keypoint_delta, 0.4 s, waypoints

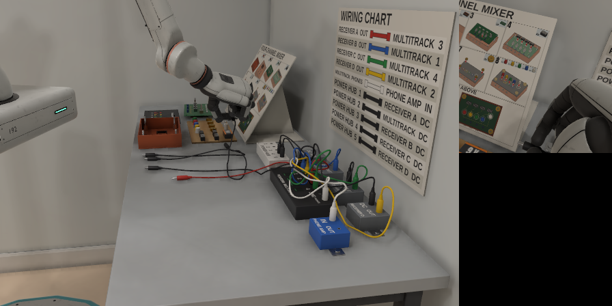R 12 331 1205, 6 90 44, 97 -15 18, 0, tips 25 53 154, 26 78 157, 9 63 90, -14 61 80, -31 60 73. Base. Camera 422, 0 34 94, 100 0 0

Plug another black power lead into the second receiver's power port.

R534468470476492514475494518t501506497i501494497m500501499r500500500l501500500 B500500500
